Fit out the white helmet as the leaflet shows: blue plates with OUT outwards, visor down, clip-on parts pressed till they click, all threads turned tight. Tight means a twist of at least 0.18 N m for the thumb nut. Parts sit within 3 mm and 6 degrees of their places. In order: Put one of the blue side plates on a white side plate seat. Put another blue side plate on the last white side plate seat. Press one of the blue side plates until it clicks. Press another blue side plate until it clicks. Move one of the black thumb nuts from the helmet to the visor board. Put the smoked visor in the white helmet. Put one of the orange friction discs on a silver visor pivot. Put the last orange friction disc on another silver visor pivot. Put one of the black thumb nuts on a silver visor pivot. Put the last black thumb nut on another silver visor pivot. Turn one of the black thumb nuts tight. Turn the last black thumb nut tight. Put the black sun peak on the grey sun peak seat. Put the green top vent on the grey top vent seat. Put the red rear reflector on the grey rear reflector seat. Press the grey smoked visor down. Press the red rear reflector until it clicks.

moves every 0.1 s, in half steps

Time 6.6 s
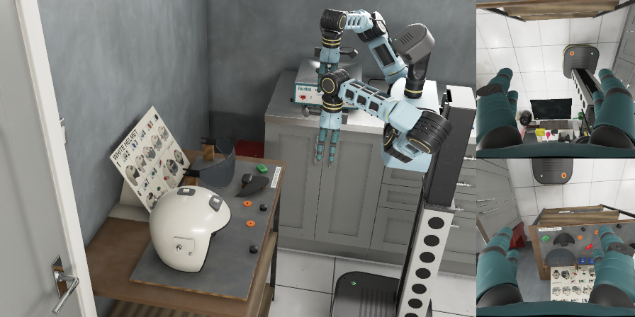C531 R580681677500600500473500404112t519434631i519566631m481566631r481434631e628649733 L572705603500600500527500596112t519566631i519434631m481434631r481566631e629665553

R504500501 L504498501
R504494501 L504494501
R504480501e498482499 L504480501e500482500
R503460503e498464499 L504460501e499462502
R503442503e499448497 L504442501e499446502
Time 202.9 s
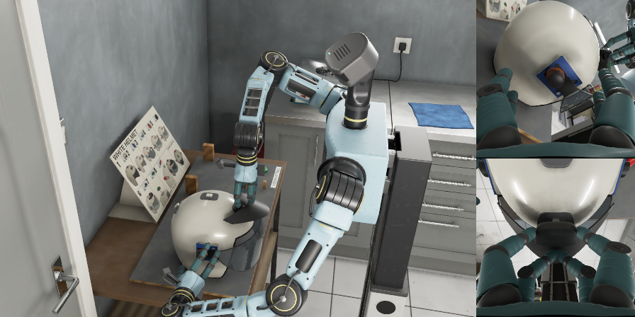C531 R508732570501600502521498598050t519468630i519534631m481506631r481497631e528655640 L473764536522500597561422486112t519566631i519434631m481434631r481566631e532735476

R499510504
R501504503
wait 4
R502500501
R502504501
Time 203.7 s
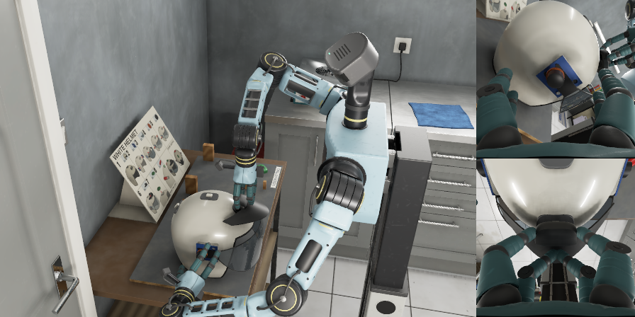C531 R508733570502600501521498598050t519468630i519534631m481506631r481497631e528656640 L474764536522500597561422486112t519566631i519434631m481434631r481566631e533735476

R500506500
R500508500
R499508502
R499510502
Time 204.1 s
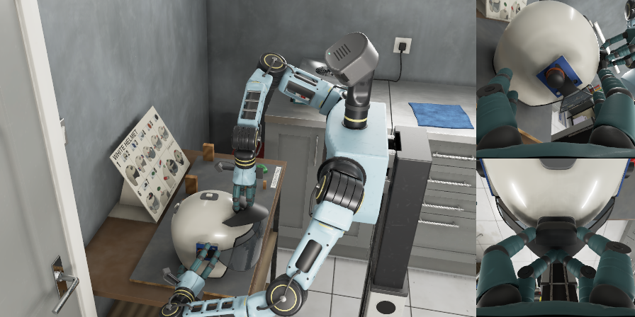C531 R507734570502600501521498598050t519468630i519534631m481506631r481497631e528656640 L473764536522500597561422486112t519566631i519434631m481434631r481566631e532735476

R499508502
R501508503
R501504503
hold
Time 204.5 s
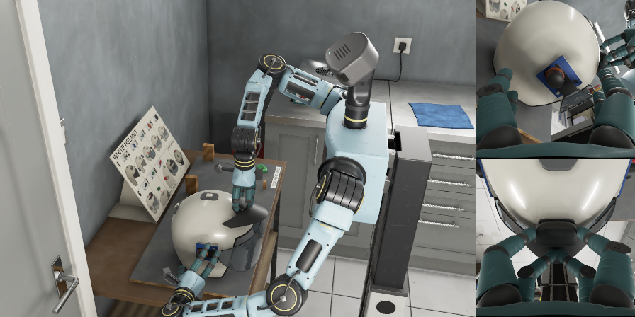C531 R507735570502600501521498598050t519468630i519534631m481506631r481497631e527657639 L474764536522500597561422486112t519566631i519434631m481434631r481566631e532735476

hold
hold
hold
R504500501
R504502501
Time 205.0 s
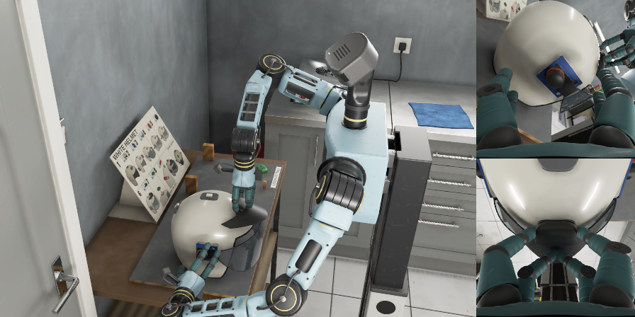C531 R507736570502600501521498598050t519468630i519534631m481506631r481497631e527657639 L473764536522500597561422486112t519566631i519434631m481434631r481566631e533735476

R501504503499500502500
R501506503
R501508503
R499512502
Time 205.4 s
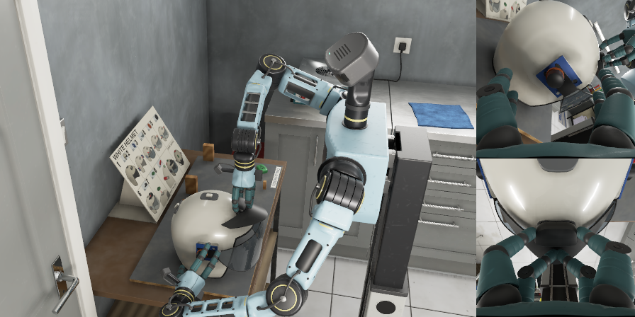C531 R507736570501600501521499598050t519468630i519534631m481506631r481497631e527657640 L474764536522500597561422486112t519566631i519434631m481434631r481566631e533735476

R497516503
R497518503
R496520505
R496522505t500524494
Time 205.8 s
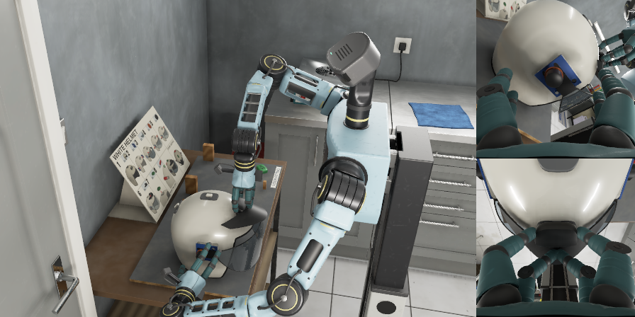C531 R507736570500600501521499598050t519468630i519534631m481506631r481497631e527658639 L474764536522500597561422486112t519566631i519434631m481434631r481566631e532735477

R496524505
hold
hold
hold
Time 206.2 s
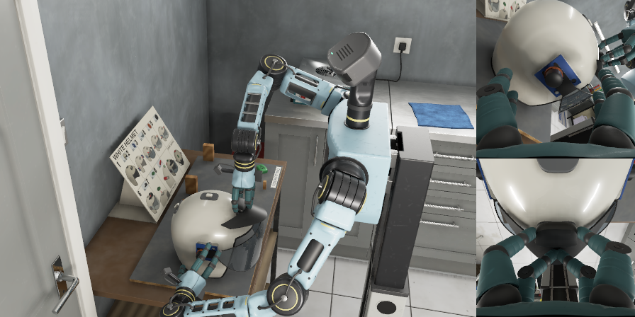C531 R506737570500600501521499598050t519469630i519534631m481506631r481497631e527658639 L474764536522500597561422486112t519566631i519434631m481434631r481566631e532735477

R496522505
R497520503
R499516504
R501510503500500500500
R501506503
R504502501e501492496
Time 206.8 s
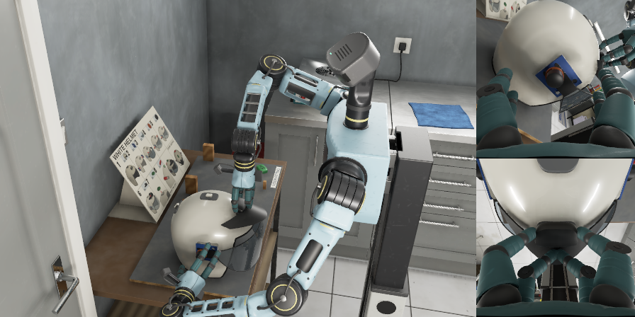C531 R506736570500600501521499598050t519468630i519534631m481506631r481497631e527658639 L474764536522500597561422486112t519566631i519434631m481434631r481566631e532735477

R504500501
hold
R504500499
R504500499499500502500
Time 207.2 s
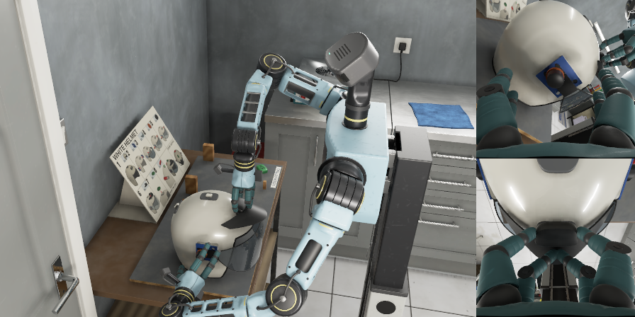C531 R506736570500600502521498598050t519468630i519534631m481506631r481497631e527656639 L473764536522500597561422486112t519566631i519434631m481434631r481566631e532735476

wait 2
R504500501
hold
Rt500512498i500480496m500482491r500518490
Rt500501500i500501500m500499500r500499500
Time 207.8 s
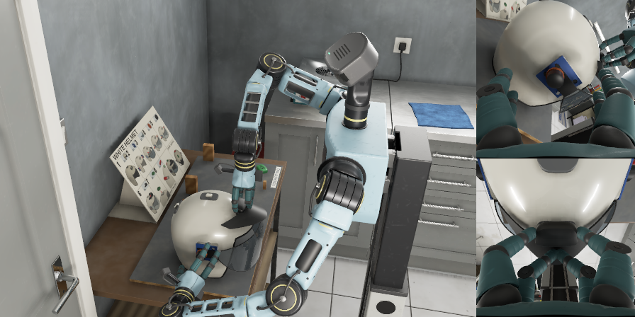C531 R506736570499600501521499598051t519468630i519535631m481507631r481496631e528656639 L473764536522500597561422486112t519566631i519434631m481434631r481566631e532735476

Rt500498500i500502500m500502500r500498500
Rt500496500i500504500m500504500r500496500
Rt500490500i500509500m500515499r500485499
Rt500482500i500519500m500533500r500467500
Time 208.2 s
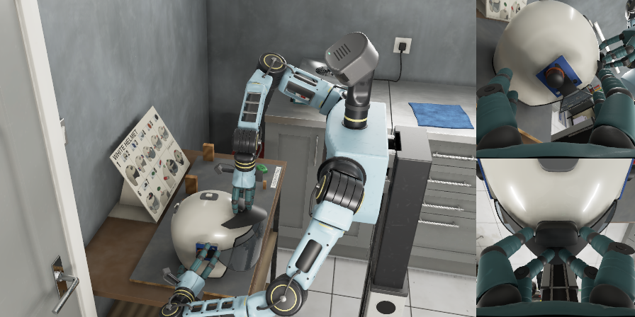C531 R507736570499600501521499598065t519460631i519542631m481516631r481487631e528656639 L474764536522500597561422486112t519566631i519434631m481434631r481566631e533735476

Rt500489500i500512500r500467500
Rt500498500i500503499
Rt500506500i500494500m500509499r500489499
Ri500491500
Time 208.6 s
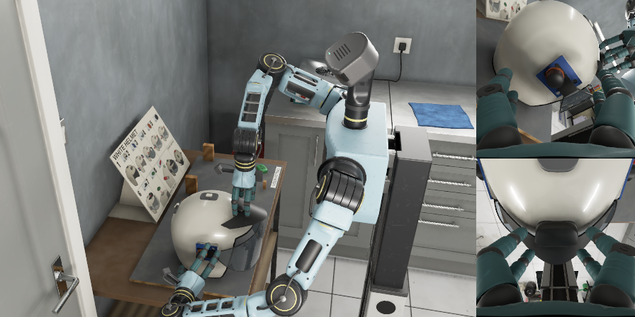C531 R507736570499600501521499598078t519455631i519549631m481541632r481460632e528656639 L474764536522500597561422486112t519566631i519434631m481434631r481566631e532735476

hold
hold
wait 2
R504494501
R508486503
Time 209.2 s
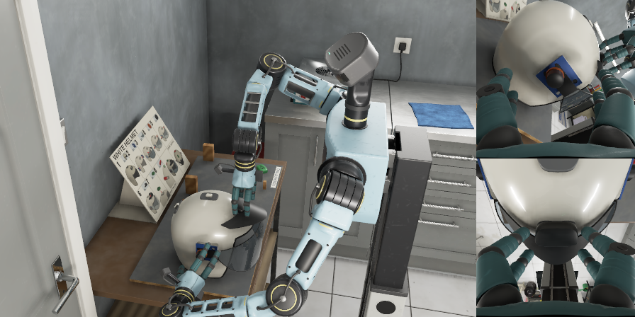C531 R507736570499600501521499598068t519458631i519542631m481542631r481458631e528656639 L474764536522500597561422486112t519566631i519434631m481434631r481566631e532735476

R510474508499502497500
R510464519499504496500
R510456542498508489500
R509452569497514484500
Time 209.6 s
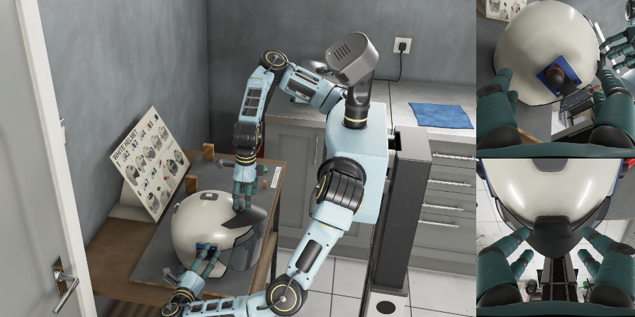C531 R508732573502600501523499597068t519458631i519542631m481542631r481458631e529655642 L474764536522500597561422486112t519566631i519434631m481434631r481566631e532735476

R505458602497520478500
R505470627497526473500
R504490646500528472500
R505508655500530470500
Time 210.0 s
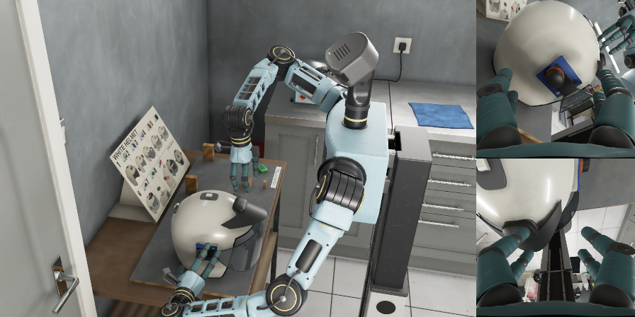C531 R508726590514599498534497594068t519458631i519542631m481542631r481458631e537656657 L474764536522500597561422486112t519566631i519434631m481434631r481566631e532735476

R506526658501530473500e563532583
R508540658503530474500e562534574
R513550656504528478500e563536566
R516556655503528480500e562538559
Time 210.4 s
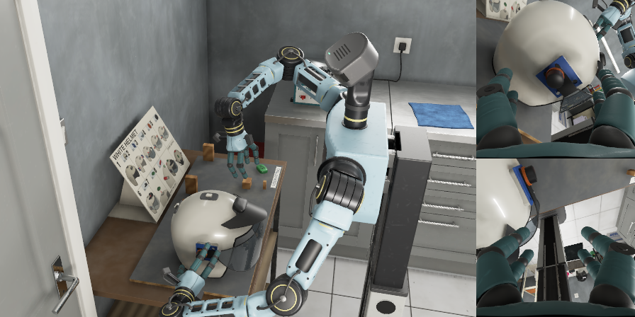C531 R509731615528596495548491587068t519458631i519542631m481542631r481458631e547662670 L474764536522500597561422486112t519566631i519434631m481434631r481566631e533736476

R519562652504528484500
R520564650504528489500
R522568651505526493500
R524568649505526498500
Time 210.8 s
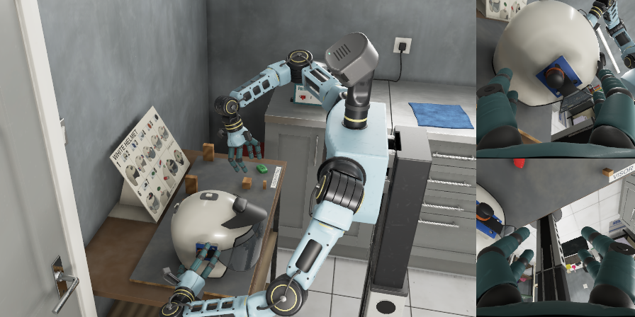C531 R511741638533594491560486579068t519458631i519542631m481542631r481458631e558668679 L474764536522500597561422486112t519566631i519434631m481434631r481566631e533736476

R527568648508526501500
R531568648509528505500
R533568648510528508500
R536566647511528510500
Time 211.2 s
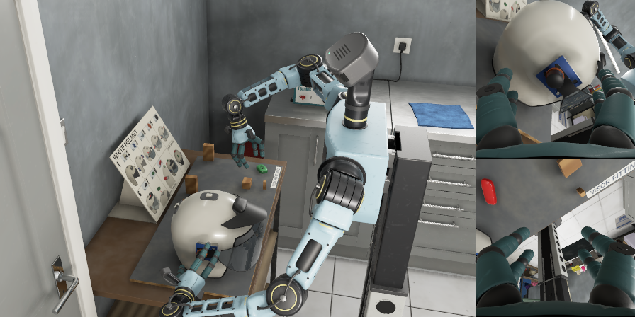C531 R515751661531594488571485568068t519458631i519542631m481542631r481458631e569674684 L474764536522500597561422486112t519566631i519434631m481434631r481566631e533736476

R537566648512526515500
R540566647515526518500e569536515
R542564647516526521500
R543564644519526524500
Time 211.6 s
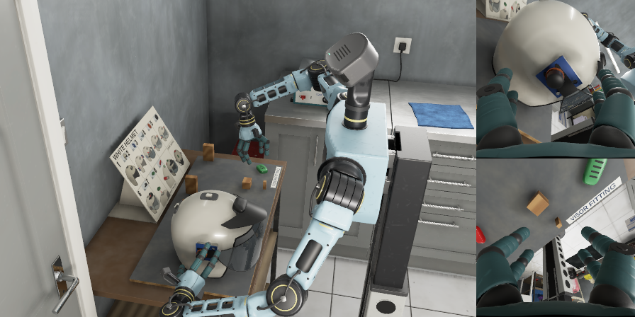C531 R519760681522597489581488558068t519458631i519542631m481542631r481458631e580680687 L474764536522500597561422486112t519566631i519434631m481434631r481566631e533736476

R543564637518524526500
R542566624518522526500
R537564603517518523500
R529558579514514520500
